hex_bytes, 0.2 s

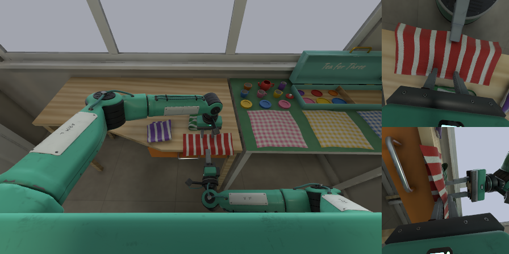R 79 651 349, -1 -1 100, -2 -100 -1, 13. L 83 635 439, 0 100 -4, -100 0 0, 40. Base. Head 0 52. Camera 1394, 0 79 61, 100 0 0

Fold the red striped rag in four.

800800800800800800ECD800800800800800800A24800800800800800
